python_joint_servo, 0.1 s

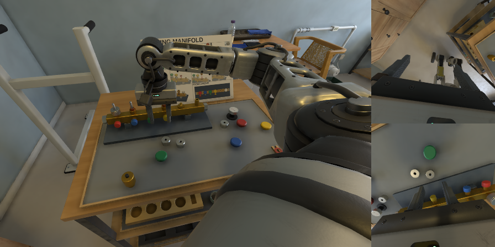R joints 72 61 -70 107 -97 96 85, 424 -286 924, 0 0 -100, 65 76 0, 44. L joints -25 125 38 115 122 -83 43, 364 275 1073, 0 0 -100, 0 -100 0, 110. Torso joints 392. Base. Head -47 43. Camera 96 -60 1270, 50 -53 -69, -73 -69 0
right.servo_j([1.263, 1.064, -1.229, 1.874, -1.693, 1.680, 1.483])
right.gripper.move(0.044)
left.servo_j([-0.438, 2.188, 0.665, 2.016, 2.130, -1.454, 0.746])
left.gripper.move(0.110)
torso.move(0.392)
base.move(0.000, 0.000, 0.000)
head.move(-0.814, 0.756)

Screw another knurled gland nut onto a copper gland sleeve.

right.servo_j([1.170, 1.087, -1.280, 1.891, -1.763, 1.562, 1.072])
left.servo_j([-0.437, 2.188, 0.665, 2.017, 2.129, -1.454, 0.746])
